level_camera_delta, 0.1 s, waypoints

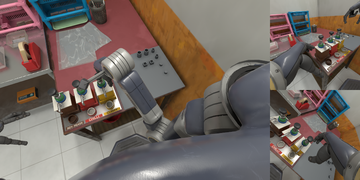R -126 492 296, -1 100 1, -60 -1 80, 61, tips 15 9 125, 24 85 125, 6 85 125, -10 40 65, -22 39 58. L -463 572 96, 55 79 26, 8 26 -96, 96, tips 15 12 123, 21 -106 124, 4 -106 125, -13 -107 122, -28 -104 102. Base. Head -22 64. Camera 764, 0 90 44, 100 0 0

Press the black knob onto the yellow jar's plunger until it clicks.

R529494473500500501501t500500500i500501500m500501500r500500500l500500501 L500500500500500500500 B500500500 E502499
